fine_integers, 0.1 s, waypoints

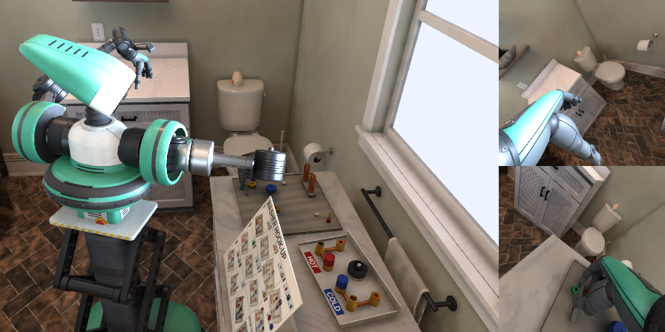R 458 -344 837, 0 0 -100, 93 37 0, 13, tips 15 27 124, 15 67 125, 6 43 74, -10 40 67, -21 39 59. L 489 83 1237, 0 0 -100, -100 0 0, 96, tips 15 12 123, 21 -106 124, 4 -106 125, -13 -107 122, -28 -104 102. Base. Camera -918 -646 1884, 81 16 -56, 22 -97 4
45843,-34359,83683,17601,25976,-36,1349,1533,2667,12414,1546,6697,12529,636,4335,7433,-976,4007,6651,-2088,3869,5935,48945,8274,123722,22207,-22187,-5,9600,1512,1200,12309,2106,-10569,12422,400,-10623,12529,-1251,-10687,12155,-2812,-10441,10220,0,0,0

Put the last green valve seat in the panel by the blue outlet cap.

45863,-34375,82800,17729,25895,-71,585,1527,3096,12365,1541,6258,12476,632,4334,7288,-976,4007,6451,-2060,3858,5925,48957,8310,123768,22210,-22208,-1,9600,1512,1200,12309,2106,-10568,12422,401,-10623,12529,-1251,-10687,12155,-2812,-10440,10220,-36,25,-6
